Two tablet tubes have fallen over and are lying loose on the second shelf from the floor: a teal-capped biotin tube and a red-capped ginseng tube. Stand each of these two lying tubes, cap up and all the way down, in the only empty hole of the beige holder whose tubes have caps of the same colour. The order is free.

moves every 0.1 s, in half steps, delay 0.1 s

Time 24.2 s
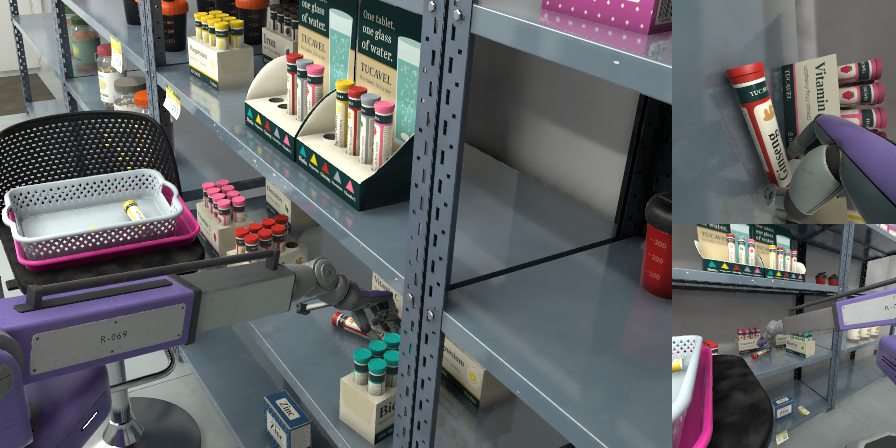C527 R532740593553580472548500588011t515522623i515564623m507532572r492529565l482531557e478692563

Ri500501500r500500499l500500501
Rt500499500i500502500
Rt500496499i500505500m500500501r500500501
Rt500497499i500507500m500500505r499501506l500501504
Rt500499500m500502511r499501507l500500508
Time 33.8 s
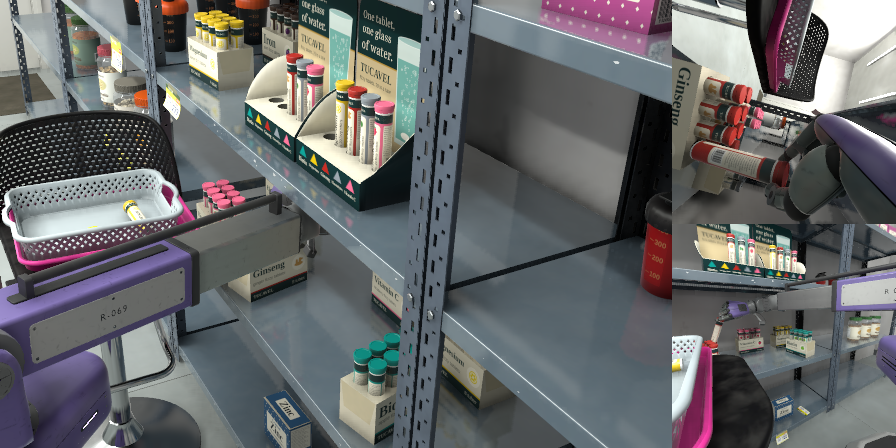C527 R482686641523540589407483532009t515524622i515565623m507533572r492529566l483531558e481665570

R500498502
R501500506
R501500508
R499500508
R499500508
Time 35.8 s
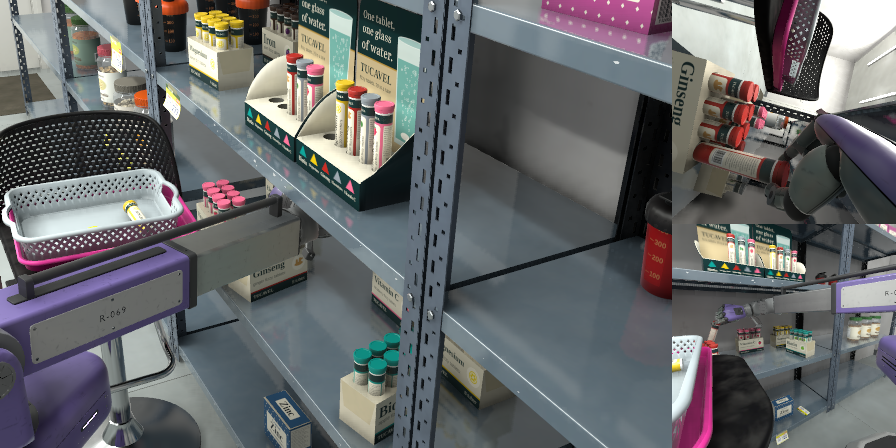C527 R482690645523540589407483531009t515524622i515565623m507533572r492529566l483531558e481669573

R500504500
R498506502
R498506502
hold
hold
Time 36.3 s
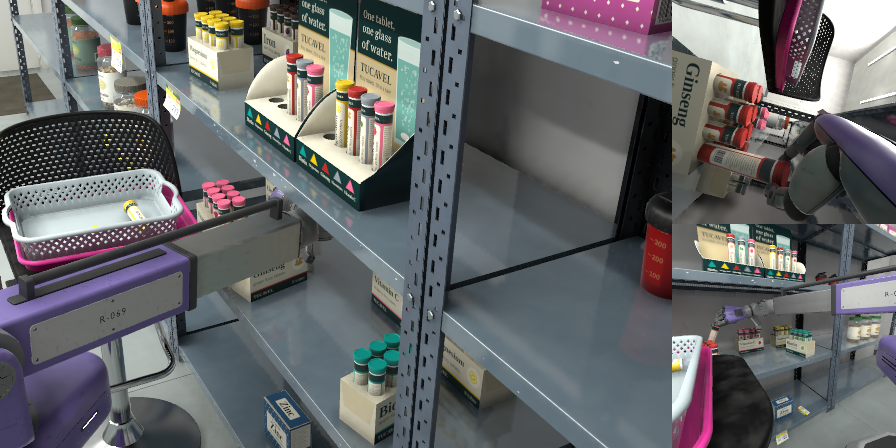C527 R482691645523540589407483531009t515524622i515565623m507533572r492529566l483531558e481670574

hold
R492494523497500490500
R486494545494500480500
R483500558492500475500
R484510552492500477500
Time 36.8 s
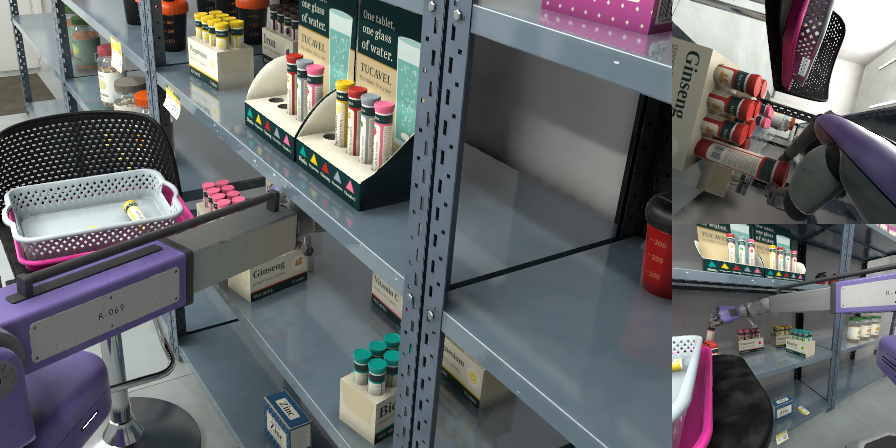C527 R480692653527540587405494532009t515524622i515565623m507533572r492529566l483531558e478667581

R489524533495500484500
R495538512
R500544500500500498500
R500542498
R500534498
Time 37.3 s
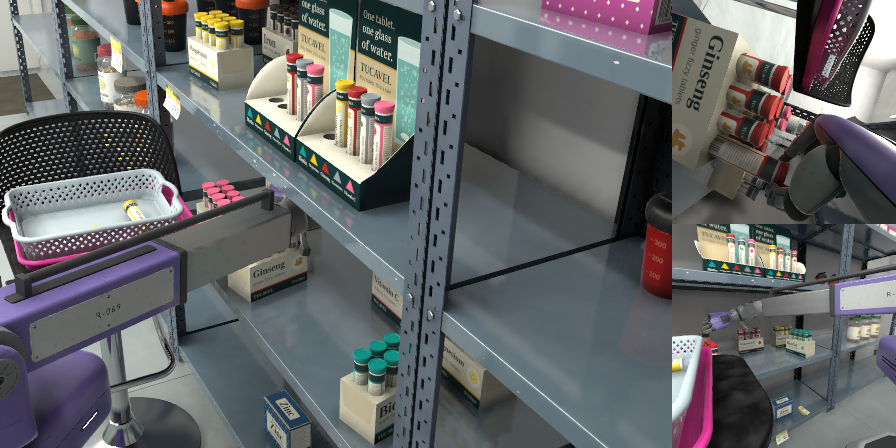C527 R479701657530541586405502532009t515524622i515565623m507533572r492529566l483531558e476673586

R500522498
R500510498
hold
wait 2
Rt499504499i500497499r500500499l500500501
Rt499500500i499500500r500499500l501500500
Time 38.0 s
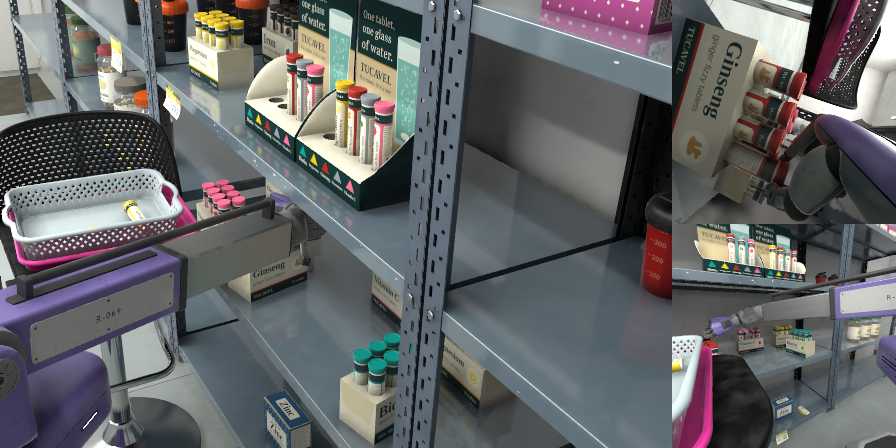C527 R479704657530541586405502532009t515524622i515565623m507533572r492529566l483531558e476676586

Rt500499500i501500500r500500499l501500500
Rt500499500i500501500r500500499l501500500
Rt500499500
Rt500499500
Rt500495500i500505500m500500501r500500501l500500501
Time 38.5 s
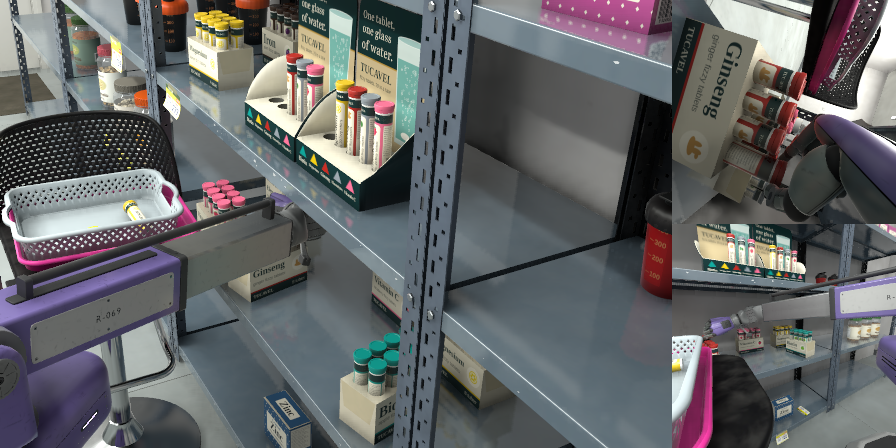C527 R479704657530541586405502532012t515523622i515567623m507533572r492529566l483530558e476676586

Rt500492499i500511500m500501507r499501505l500500506
Ri499511500m500502506r499501506l500500505
Rt500498500i500505500m500501505l500501509
Rt500502500m499501503r500501503
Rt499503500i500498500m499501503r500501503
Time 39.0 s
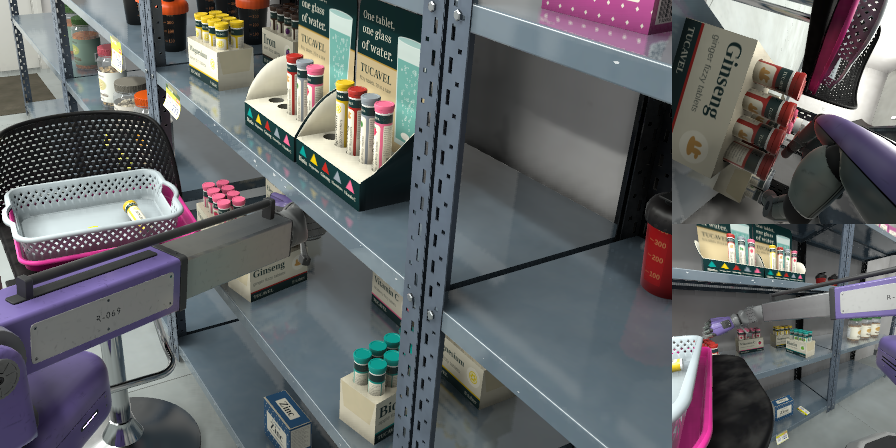C527 R479704657530541586405502532025t515516622i515578623m507534579r491530573l482531565e476676586

Rm500501503r500501503l500502505
Rm500501503r500501503l500501502
Rm500501503l500501502
R498496496t500497500i500504500m500501503l500501502
R492484479t500493500i500507500m500501503
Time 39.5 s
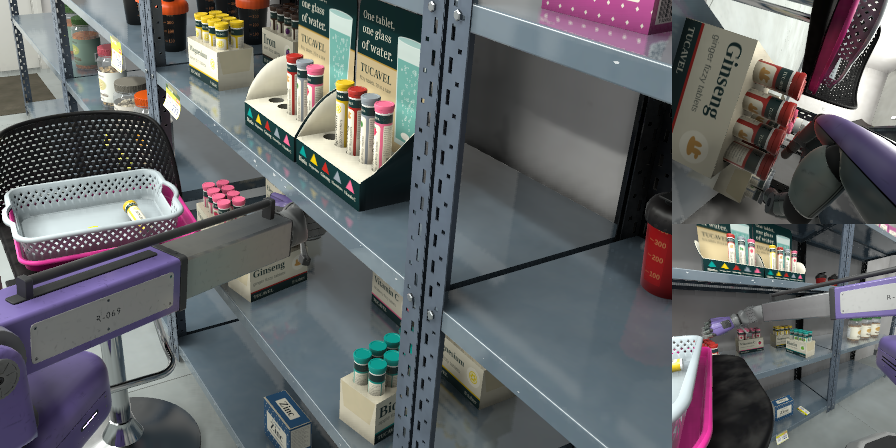C527 R479704657530541586405502532023t515518621i515577623m507535584r491531578l482532569e476676586

R486472457i500507500
R478460430m500501502
R472456408
R467458396502500502500t500496501i500504500
R465468395t500493500i500507499
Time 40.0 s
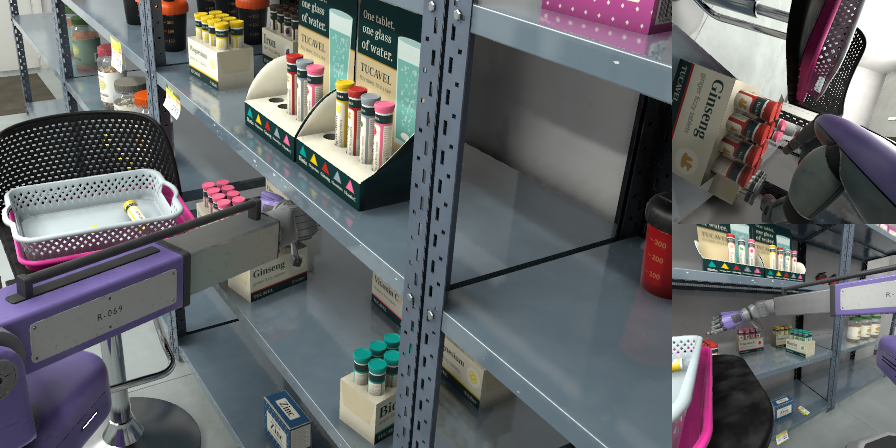C527 R473695639530540587405501532035t515511622i515585623m507537586r491531578l482533570e469669568

R465480393t500490500i500509498
R464488389t500489500i500510498
R462492389
R464494391
R470494408
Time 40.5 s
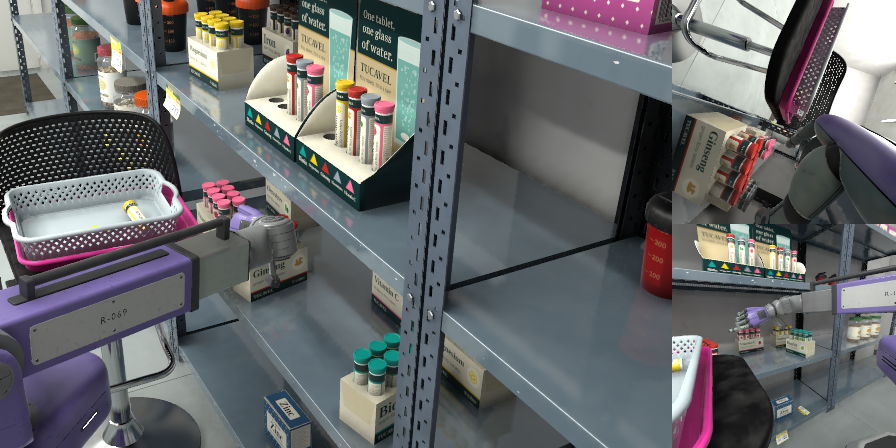C527 R463692612530540587405501532053t515498622i515597621m507537587r491531578l482533570e458666542

R478494430498500502500
R487496463
R497498486
hold
hold
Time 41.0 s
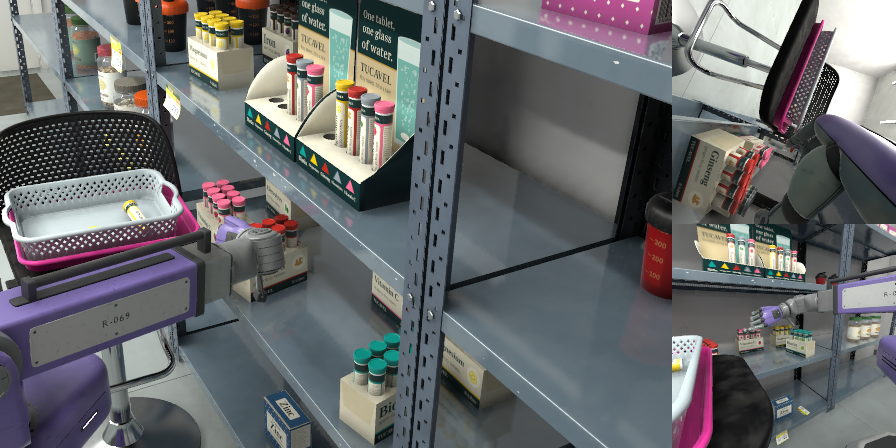C527 R460692602529541587405500532054t515498622i515597621m507537587r491531578l482533570e455665534

hold
hold
hold
hold
hold
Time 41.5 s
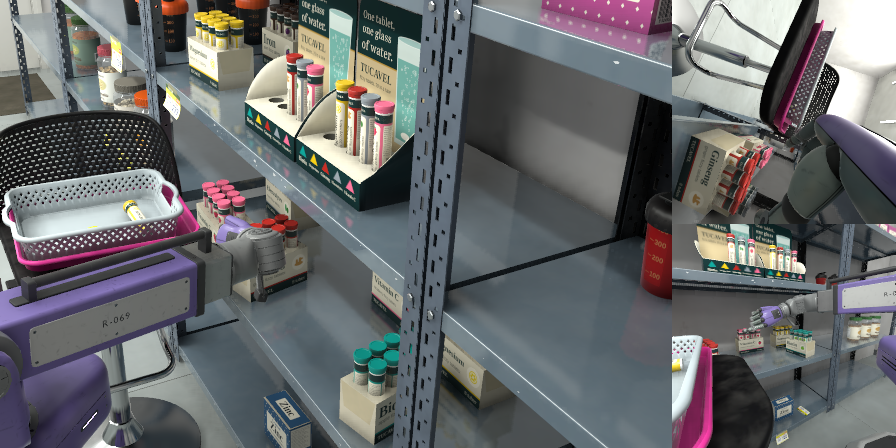C527 R460692602529541587405500532054t515498622i515597621m507537587r491531578l482533570e455665534

hold
hold
hold
hold
hold
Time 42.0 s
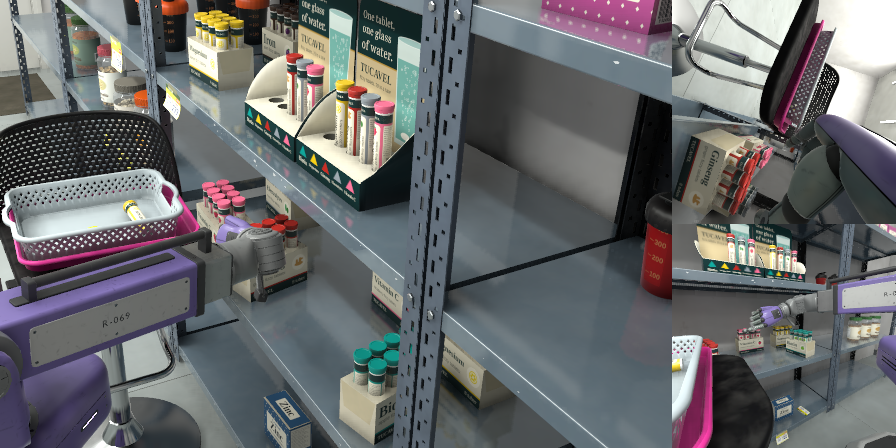C527 R460692602529541587405500532054t515498622i515597621m507537587r491531578l482533570e455665534

done
